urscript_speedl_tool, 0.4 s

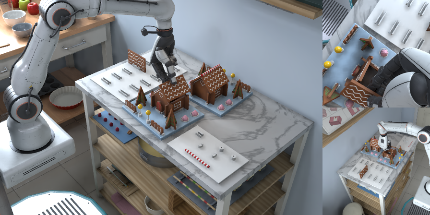R 49 880 1333, 44 72 -54, -45 70 56, 2, tips 21 54 176, 34 77 179, 9 78 177, -15 61 80, -31 59 72. Base. Camera 1031, 1 61 79, 100 -1 0

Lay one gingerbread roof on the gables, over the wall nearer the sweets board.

speedl(in_tool([0.000, 0.013, 0.018, -0.04, 0.01, 0.07]), a=5)
rq_move(255)
set_thumb([0.000, 0.000, 0.000])
set_index([0.000, 0.000, 0.000])
set_middle([-0.001, -0.003, -0.003])
set_ring([0.000, 0.000, 0.000])
set_little([0.000, 0.000, 0.000])
set_base([0.000, 0.000, 0.000])
